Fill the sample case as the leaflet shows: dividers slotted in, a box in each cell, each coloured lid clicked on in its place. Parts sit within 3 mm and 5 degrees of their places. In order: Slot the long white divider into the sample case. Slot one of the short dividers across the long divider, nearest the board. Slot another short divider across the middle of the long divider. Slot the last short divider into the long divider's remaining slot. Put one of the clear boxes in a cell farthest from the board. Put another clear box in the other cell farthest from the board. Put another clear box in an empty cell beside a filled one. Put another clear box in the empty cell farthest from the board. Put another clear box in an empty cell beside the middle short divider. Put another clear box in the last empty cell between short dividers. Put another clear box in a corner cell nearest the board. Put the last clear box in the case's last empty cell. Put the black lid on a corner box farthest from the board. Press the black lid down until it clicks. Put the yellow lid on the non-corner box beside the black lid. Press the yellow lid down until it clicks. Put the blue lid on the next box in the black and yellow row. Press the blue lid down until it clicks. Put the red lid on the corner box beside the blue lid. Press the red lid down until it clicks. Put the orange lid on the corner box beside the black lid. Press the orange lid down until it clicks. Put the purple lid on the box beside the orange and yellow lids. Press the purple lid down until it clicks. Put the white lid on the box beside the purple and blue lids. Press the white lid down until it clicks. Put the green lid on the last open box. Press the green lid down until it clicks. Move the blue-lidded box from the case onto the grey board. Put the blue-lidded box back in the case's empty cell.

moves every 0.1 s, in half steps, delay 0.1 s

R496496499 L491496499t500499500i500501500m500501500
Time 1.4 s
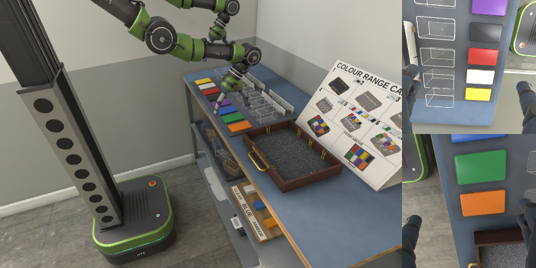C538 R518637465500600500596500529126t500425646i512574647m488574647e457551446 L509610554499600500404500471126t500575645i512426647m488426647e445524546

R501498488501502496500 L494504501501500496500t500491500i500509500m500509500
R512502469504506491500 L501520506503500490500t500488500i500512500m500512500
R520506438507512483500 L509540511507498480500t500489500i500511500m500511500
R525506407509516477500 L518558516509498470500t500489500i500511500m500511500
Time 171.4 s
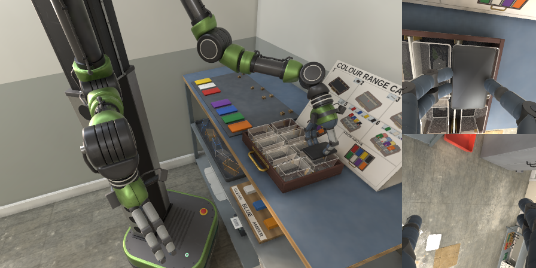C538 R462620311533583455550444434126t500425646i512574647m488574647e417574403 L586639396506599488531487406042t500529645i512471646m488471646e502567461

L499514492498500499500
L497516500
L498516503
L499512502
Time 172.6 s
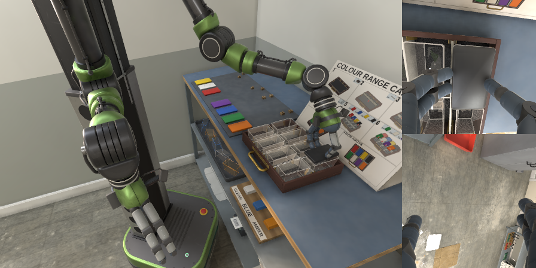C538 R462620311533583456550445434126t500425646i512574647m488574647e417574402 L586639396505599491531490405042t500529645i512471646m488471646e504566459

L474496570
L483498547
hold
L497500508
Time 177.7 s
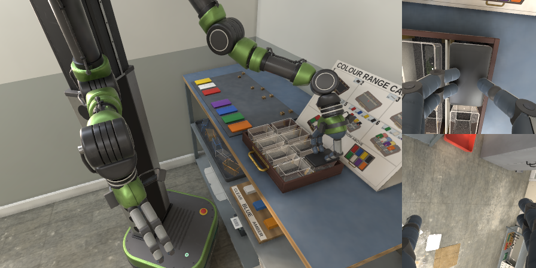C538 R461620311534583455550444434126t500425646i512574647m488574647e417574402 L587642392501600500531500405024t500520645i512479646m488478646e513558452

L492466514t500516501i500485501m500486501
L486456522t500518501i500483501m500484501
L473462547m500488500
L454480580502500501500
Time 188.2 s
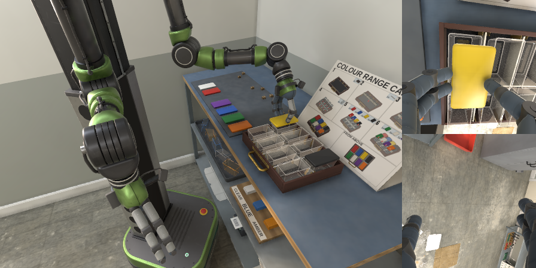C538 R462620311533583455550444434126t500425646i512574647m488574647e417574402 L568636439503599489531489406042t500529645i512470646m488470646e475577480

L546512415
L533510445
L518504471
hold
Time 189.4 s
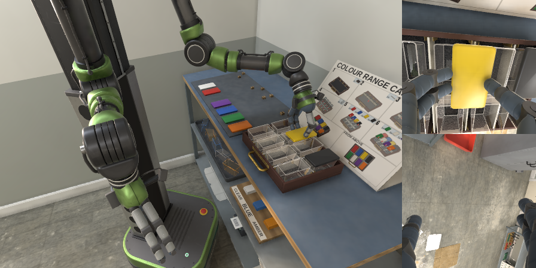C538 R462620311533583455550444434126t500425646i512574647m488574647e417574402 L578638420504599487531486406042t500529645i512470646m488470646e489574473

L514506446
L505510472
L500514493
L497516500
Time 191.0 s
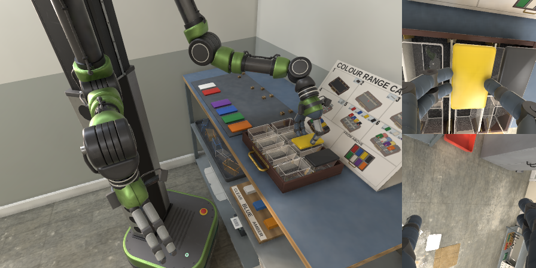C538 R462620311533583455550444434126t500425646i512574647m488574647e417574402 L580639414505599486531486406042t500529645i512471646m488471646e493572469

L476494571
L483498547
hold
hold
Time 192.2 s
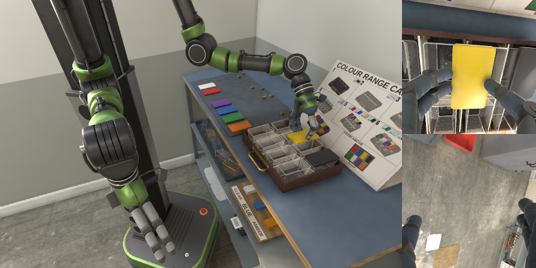C538 R462620311533583455550444434126t500425646i512574647m488574647e417574403 L579639416505599488531487406042t500529645i512471646m488471646e490574472

L507510470498500499500
L500514493
L497518500
L498516503
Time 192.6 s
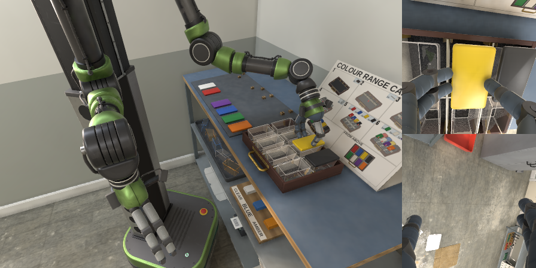C538 R462620311533583455550444434126t500425646i512574647m488574647e417574403 L581641411505599487531486406042t500529645i512471646m488471646e494572469

L499514502
hold
hold
hold
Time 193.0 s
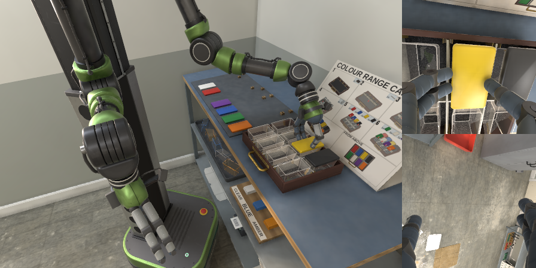C538 R462620311533583455550444434126t500425646i512574647m488574647e417574403 L581643411505599487531486406042t500529645i512471646m488471646e495572468

hold
L497498500t500494499i500504500m500504500
L497494500t500499500i500501500m500501500
L497482500t500502500i500499500m500499500
L498470499t500503500i500497500m500497500
L497472500t500504500i500496500m500496500
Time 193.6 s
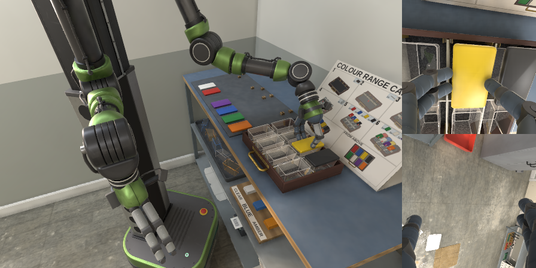C538 R462620311533583455550444434126t500425646i512574647m488574647e417574403 L580642411505599487531486406043t500530645i512470646m488470646e494572469

L499484502t500506500i500495500m500495500
hold
hold
hold
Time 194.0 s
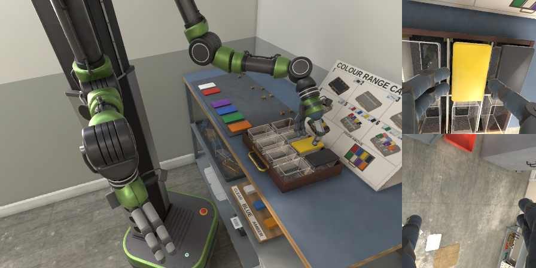C538 R462620311533583455550444434126t500425646i512574647m488574647e417574403 L580639411505599487531486406053t500535645i512466646m488466646e494572469

Lm500499500
L498498499503500500500t500492500i500508500m500508500
L500500497506500502500t500488500i500511500m500512500
L499500494512500504500t500488500i500512500m500512500
L499500494514500505500t500488500i500511500m500512500
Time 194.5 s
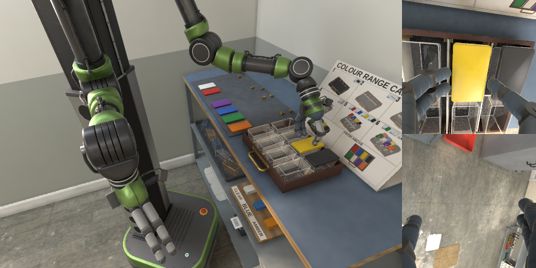C538 R462620311533583455550444434126t500425646i512574647m488574647e417574403 L581639411505599488531488406044t500531645i512470646m488470646e494572468

L501502496515500506500t500499500i500500501m500501500
L501502496515500506500t500499500i500500501m500501500
L501506496512500504500t500496500i500505500m500504500
L500516497508500503500t500495500i500506500m500505500
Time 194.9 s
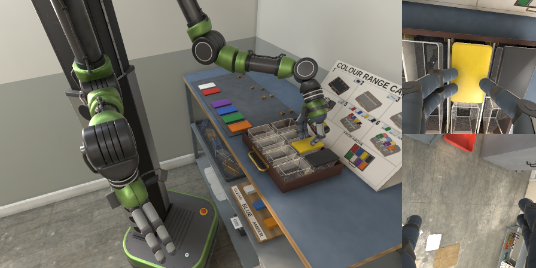C538 R462620311533583455550444434126t500425646i512574647m488574647e417574403 L581640410501600497532497405030t500524645i512476647m488477646e498570466

L497526500
L498534503t500499500i500501500m500501500
L496536505t500499500i500502500
Li500502500
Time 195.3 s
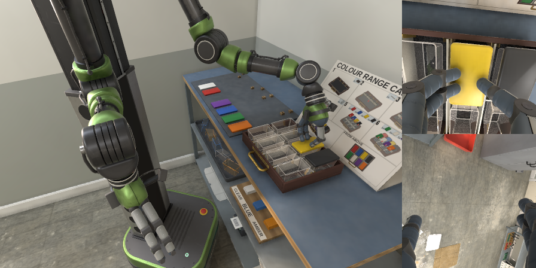C538 R462620311533583455550444434126t500425646i512574647m488574647e417574403 L581642409500600500532500405021t500519645i512480647m488482646e500569464

Lm500501500
hold
hold
L496502505t500502501i500500501m500499501
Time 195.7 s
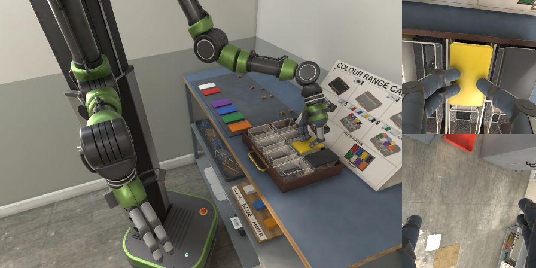C538 R461620311534583455550444434126t500425646i512574647m488574647e417574402 L581642409501600500532500405021t500519645i512480646m488481646e500568464

L495474506t500509501i500493501m500492501
L489462515t500517501i500485501m500484501
L481456526t500519500i500482500m500482500
L457472556
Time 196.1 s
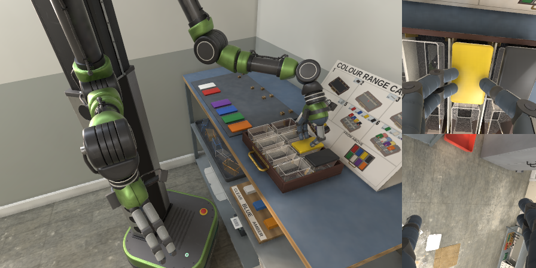C538 R462620311533583455550445434126t500425646i512574647m488574647e417574402 L581640410500600500532500405034t500526646i512475647m488475647e499570465

L436488582
L423500600t500502500
L422504609
L420508610
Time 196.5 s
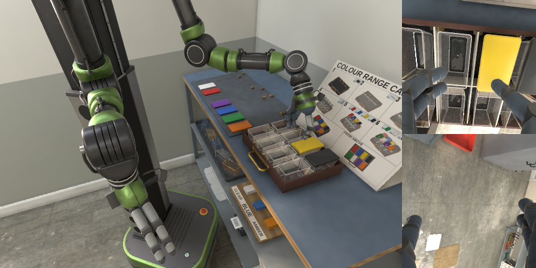C538 R462620311533583455550444434126t500425646i512574647m488574647e417574403 L572636421500600500532500405060t500539645i512462647m488462647e487574472

L419508612
L418508611
L416506610
L416506610
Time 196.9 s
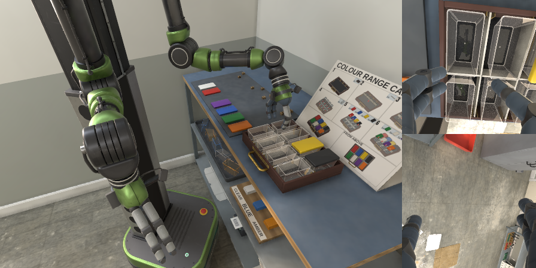C538 R462620311533583455550444434126t500425646i512574647m488574647e417574402 L559638440500600500532500405060t500539646i512462647m488462647e470578480

L418508611
L419512609
L419516609
L419518609
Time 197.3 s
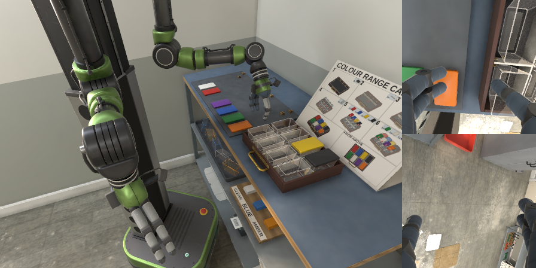C538 R462620311533583455550444434126t500425646i512574647m488574647e417574402 L545639459500600499532499405060t500539646i512462647m488462647e453577483

L419520609
L419520609
L419520609
L420520607
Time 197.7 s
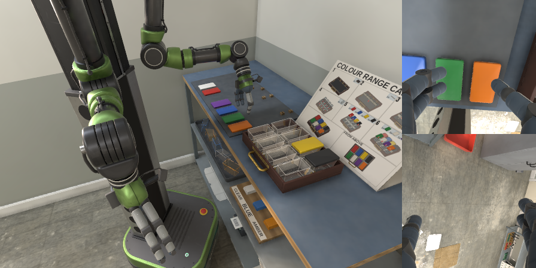C538 R462620311533583455550444434126t500425646i512574647m488574647e417574402 L531642477500600499532499405060t500539646i512462647m488462647e441575477

L423518603
L435516586
L452512566
L471508541
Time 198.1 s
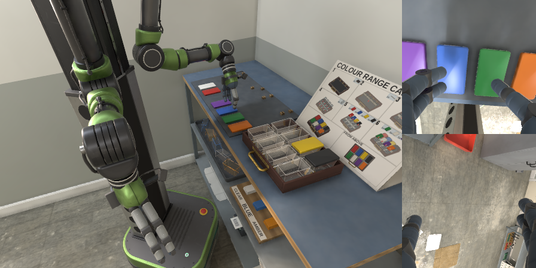C538 R462620311533583455550444434126t500425646i512574647m488574647e417574402 L518645494501600499532499405060t500539646i512462647m488462647e440574467

L485504521
L494502508
hold
hold
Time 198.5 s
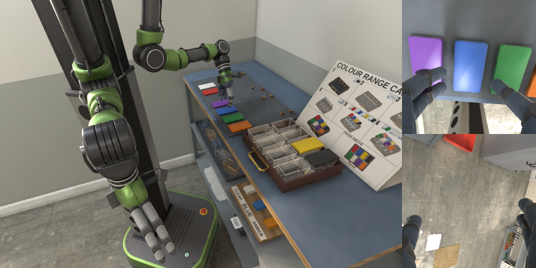C538 R462620311533583455550444434126t500425646i512574647m488574647e417574402 L514646499500600500532500405060t500539646i512462647m488462647e441574465

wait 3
L502500501
hold
hold
L499500502
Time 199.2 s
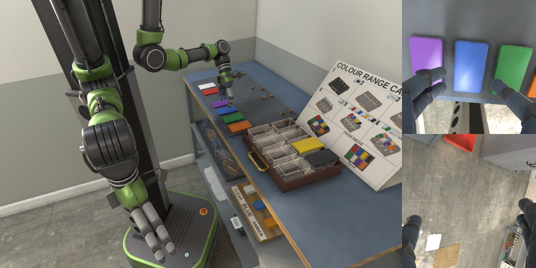C538 R462620311533583455550444434126t500425646i512574647m488574647e417574402 L515646499500600500532500405060t500539646i512462647m488462647e441574465

hold
hold
L500514500
L500528500
L498544499
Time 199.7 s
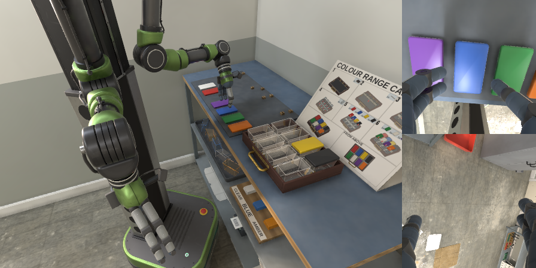C538 R462620311533583455550444434126t500425646i512574647m488574647e417574402 L515647499500600500532500405060t500539646i512462647m488462647e442574465

L500550500
L498548499
L500538500
hold
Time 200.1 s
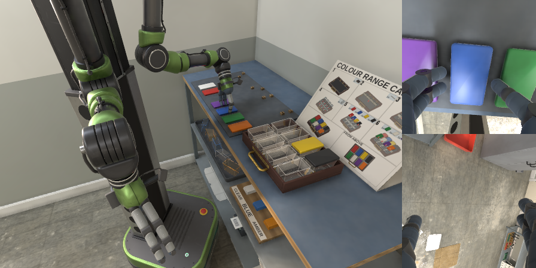C538 R462620311533583455550444434126t500425646i512574647m488574647e417574402 L515655499500600500532500405060t500539646i512462647m488462647e443574466

L499510502
hold
hold
hold
Lt500495500i500505500m500505500
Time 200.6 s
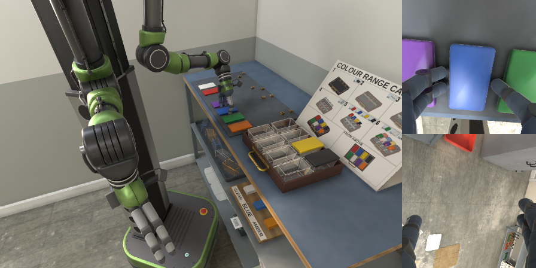C538 R462620311533583455550444434126t500425646i512574647m488574647e417574402 L515657499500600500532500405060t500539646i512462647m488462646e444574467

hold
L498502499t500495500
Lt500495500i500505500m500505500
Lt500499500i500505500m500501500
Lt500497500i500502500m500502500
Lt500492498i500505499m500505499
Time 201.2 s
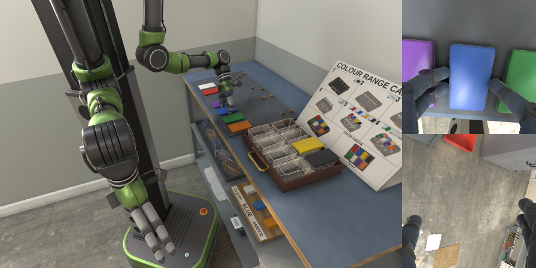C538 R462620311533583455550444434126t500425646i512574647m488574647e417574402 L515657499500600500532500405053t500536646i512466647m488466647e443574467

Lt500488497i500508498m500509498
L499490502t500487497i500509498
L500470500i500510498m500511498
L505448494
L517432480498500499500t500490498i500509499m500509499
L536432460497500498500
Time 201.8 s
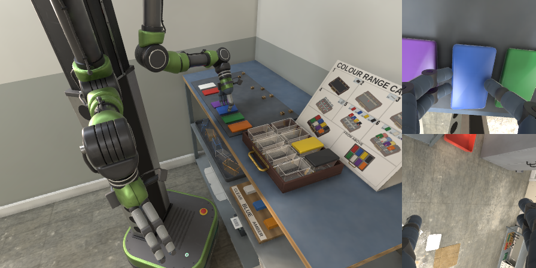C538 R462620311533583455550444434126t500425646i512574647m488574647e417574402 L515653499500600500532500405042t500529644i512470646m488470646e442574466

L562444434494500498500t500489498
L581460415494500498500
L592468406494500498500
L593472402492500497500
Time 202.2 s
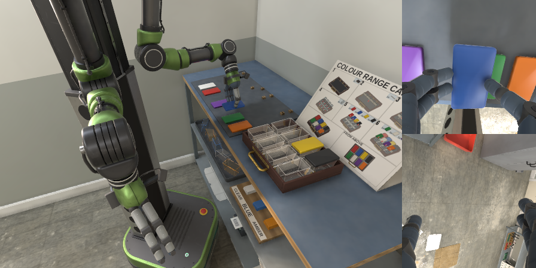C538 R462620311533583455550444434126t500425646i512574647m488574647e417574402 L524643489501600499532498405042t500530645i512471646m488471646e441574471

L594472400492500497500
L595472399490500497500
L595474399
L595480399491500496500
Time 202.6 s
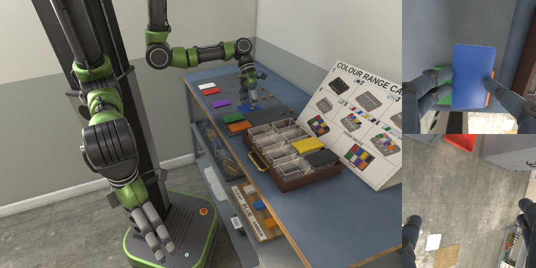C538 R462620311533583455550444434126t500425646i512574647m488574647e417574402 L540639473501600495532495405042t500529645i512471646m488471646e449577480

L595488399491500496500
L597498400491500496500
L596506401492500497500
L584510410492500497500
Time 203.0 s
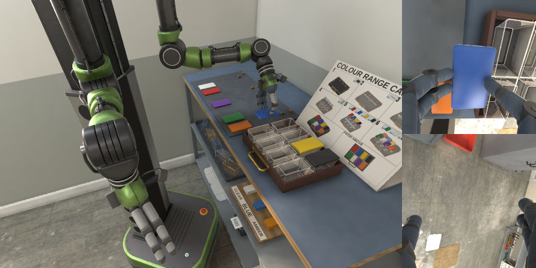C538 R462620311533583455550444434126t500425646i512574647m488574647e417574402 L556637456503600491531490406042t500529645i512471646m488471646e463578482

L569508429
L545506451
L523502475497500498500
hold
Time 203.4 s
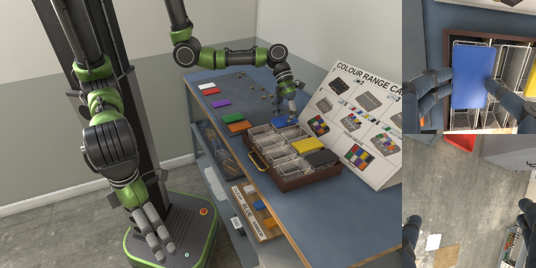C538 R462620311533583455550444434126t500425646i512574647m488574647e417574402 L569638443504599488531488406042t500529645i512471646m488471646e477577480

hold
hold
hold
L509500474
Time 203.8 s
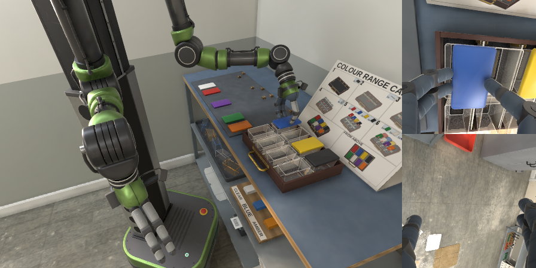C538 R462620311533583455550444434126t500425646i512574647m488574647e417574403 L570638442504599487531486406042t500529645i512471646m488471646e478577480

L516500447
L521500426
L519502425
L514506446
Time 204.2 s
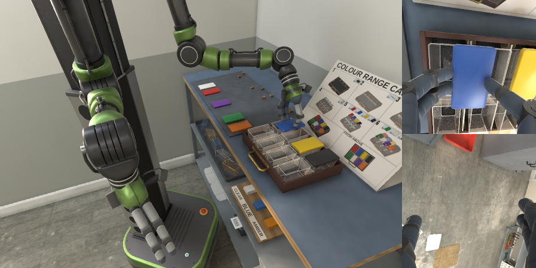C538 R462620311533583455550444434126t500425646i512574647m488574647e417574402 L573639435504599487531487406042t500529645i512471646m488471646e481576478

L505510472
L501514491
L498518499
L499516502
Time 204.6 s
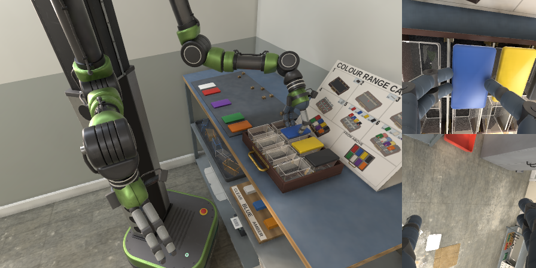C538 R462620311533583455550444434126t500425646i512574647m488574647e417574402 L575640428504599487531487406042t500529645i512471646m488471646e485575476

L499514502
hold
hold
hold
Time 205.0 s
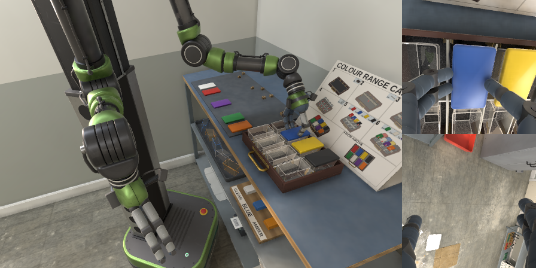C538 R462620311533583455550444434126t500425646i512574647m488574647e417574402 L575643428504599487531486406042t500530645i512471646m488471646e485575476

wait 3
L497500500
hold
hold
L497498500t500494499i500504500m500504500
L497494500t500501500i500501500m500501500
L497482500t500502500i500499500m500499500
L497470500t500503500i500497500m500497500
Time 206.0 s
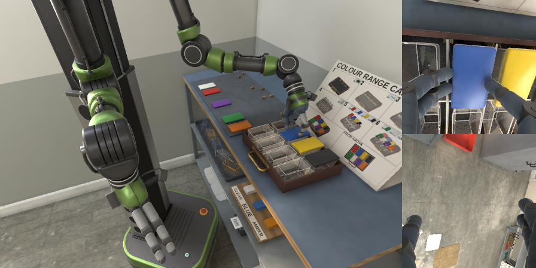C538 R462620311533583455550444434126t500425646i512574647m488574647e417574402 L575643428504599487531486406043t500530645i512470646m488470646e485575476

L499472502t500504500i500495500m500495500
Lt500504500i500495500m500495500
Lt500504500i500496500m500496500
hold
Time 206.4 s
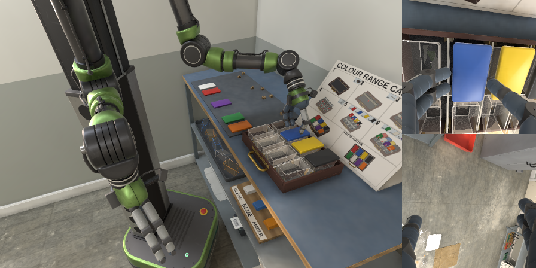C538 R462620311533583455550444434126t500425646i512574647m488574647e417574402 L575639428504599487531486406050t500534645i512467646m488467646e484575476

hold
hold
L498498499504500501500t500492500i500508500m500508500
L498500496509500501500t500489500i500512500m500512500
L500500493514500505500t500489500
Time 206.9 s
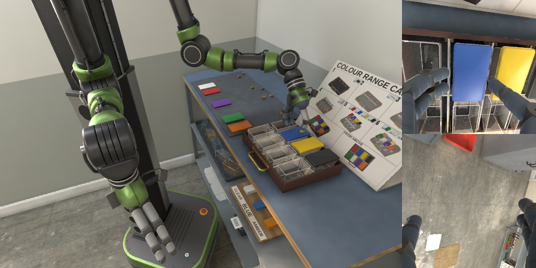C538 R462620311533583455550444434126t500425646i512574647m488574647e417574402 L575639428504599488531488406049t500533645i512468646m488468646e484575476

L500502490518500506500t500497500i500502500m500502500
L501500491516500505500t500499500i500502500m500502500
L499500494514500505500t500498500i500502500m500502500
Lt500493499i500506499m500506499
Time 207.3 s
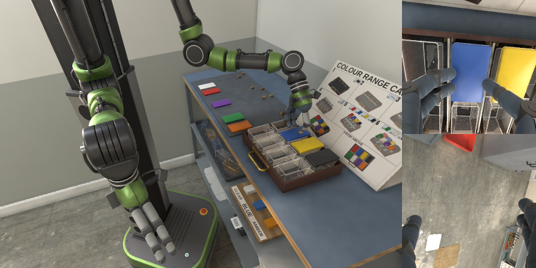C538 R462620311533583455550444434126t500425646i512574647m488574647e417574402 L575639427501600497531497405035t500526645i512475646m488475646e487575474

Lt500500501i500501500m500501500
Lt500496499i500504499m500504499
Lt500502501i500499501m500499501
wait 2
L498506499
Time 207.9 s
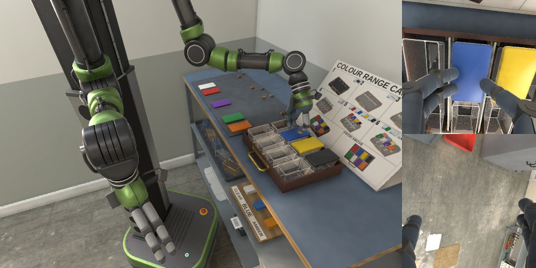C538 R462620311533583455550444434126t500425646i512574647m488574647e417574403 L575639427500600500531500405029t500523645i512478646m488478646e489574473

L498514499
L497516500
L499516502
hold
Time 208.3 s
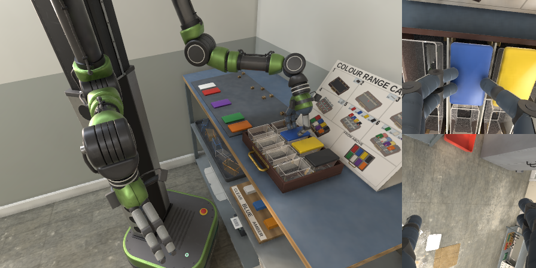C538 R462620311533583455550444434126t500425646i512574647m488574647e417574402 L575641427500600500531500405030t500524645i512477647m488477647e489574473

hold
hold
hold
L498508499
L500508497
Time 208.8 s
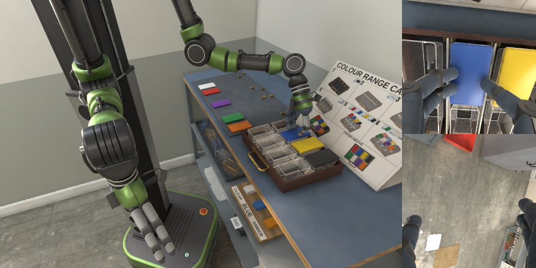C538 R462620311533583455550444434126t500425646i512574647m488574647e417574402 L575641427500600500531500405030t500524645i512477647m488477647e489574473

L502508494
L502508494
hold
L500508497m500501500
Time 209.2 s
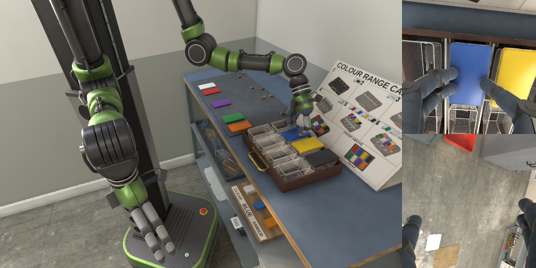C538 R462620311533583455550444434126t500425646i512574647m488574647e417574402 L576641426500600500531500405030t500523645i512476647m488476647e490574472

Li500501500
Lt500502501
L498506499m500502500
L498502499i500502500
L498494499
L497488500t500503501m500502500
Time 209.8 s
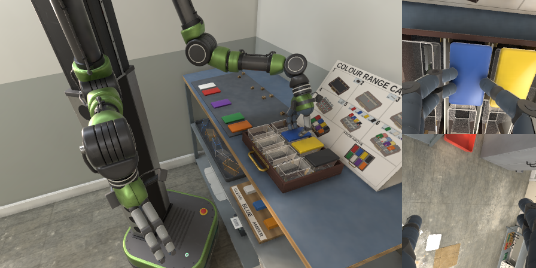C538 R462620311533583455550444434126t500425646i512574647m488574647e417574402 L576641426500600500531500405030t500523646i512476647m488476647e490574472

L497488500t500502500m500502500
Lt500500499m500501500
Lt500499499i500499500m500499500
hold
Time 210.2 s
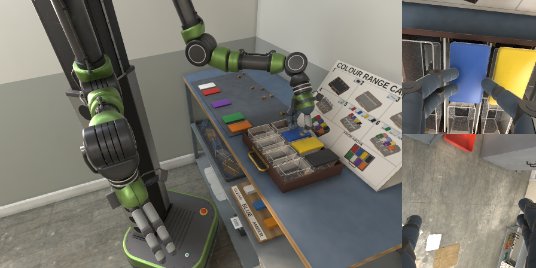C538 R462620311533583455550444434126t500425646i512574647m488574647e417574402 L576640425500600500531500405030t500525646i512478647m488478647e490574472

hold
hold
L499498502
L498496503
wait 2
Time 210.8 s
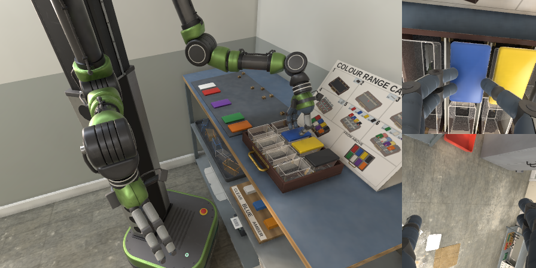C538 R462620311533583455550444434126t500425646i512574647m488574647e417574402 L576640426500600500531500405031t500525645i512477647m488477647e490574472

hold
hold
L499506502
L499514502
L497516500
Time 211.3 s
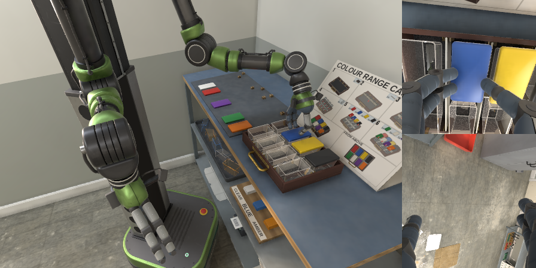C538 R462620311533583455550444434126t500425646i512574647m488574647e417574403 L575640426500600500531500405031t500525645i512477647m488477647e489574472

L497514500
hold
L497508500
hold
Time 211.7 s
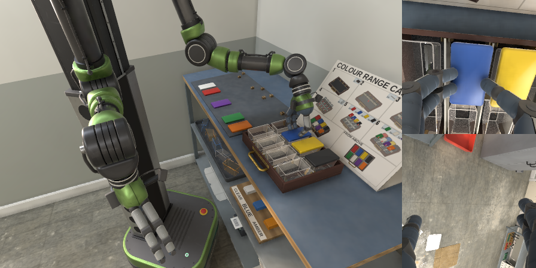C538 R462620311533583455550444434126t500425646i512574647m488574647e417574402 L576641426500600500531500405031t500524645i512477646m488477646e490574472

hold
L500508497i500501500
L500508493
L500508493
Li500501500
